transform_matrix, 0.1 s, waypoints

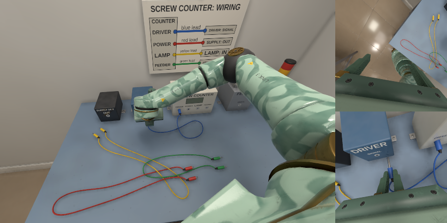R 539 -193 73, 45 -21 -87, -42 -91 0, 13. L 395 324 384, 0 0 -100, 0 -100 0, 110. Base. Head -31 46. Camera 140 -43 559, 59 -36 -72, -52 -85 0
right matrix: 0.790 -0.418 0.448 0.539 -0.363 -0.908 -0.207 -0.193 0.494 0.001 -0.869 0.073; gripper: 0.013
left matrix: 1.000 0.001 0.000 0.395 0.001 -1.000 0.000 0.324 0.000 0.000 -1.000 0.384; gripper: 0.110
base: 0.000 0.000 0.000
head: -0.549 0.802

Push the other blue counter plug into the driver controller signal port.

right matrix: 0.791 -0.415 0.450 0.560 -0.361 -0.910 -0.206 -0.168 0.495 0.000 -0.869 0.059; gripper: 0.000
left matrix: 1.000 0.001 0.000 0.396 0.001 -1.000 0.000 0.325 0.000 0.000 -1.000 0.384
head: -0.544 0.803
